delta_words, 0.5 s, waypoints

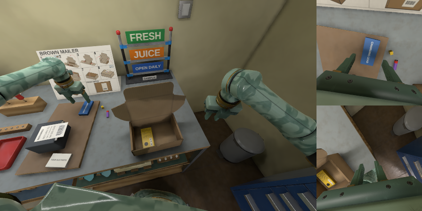R 235 404 271, 2 99 13, 99 0 -14, 30. L -442 464 423, 1 100 -1, 100 -1 4, 77. Base. Head 8 50. Camera 1335, 0 77 64, 100 0 0

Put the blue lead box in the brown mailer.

R right 0 L right 1 down 54 tipaway 0 B500500500
